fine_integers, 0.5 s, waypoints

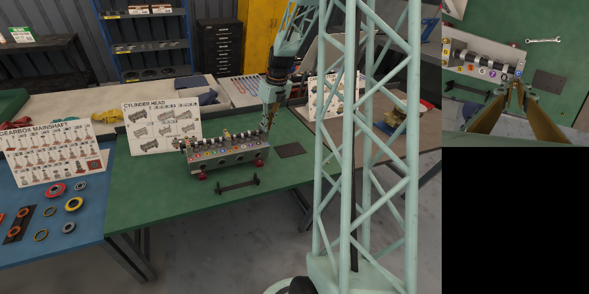R 762 -258 1017, 0 0 -100, 16 -99 0, 12. Base. Head -16 43. Camera 59 187 1621, 70 -20 -68, -27 -96 0
76222,-25844,101673,31289,2498,-6,1163,0,0,0,-2786,7526

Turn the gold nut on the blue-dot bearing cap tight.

76229,-25843,101514,31023,4780,-3,2663,-4,8,0,-2789,7525
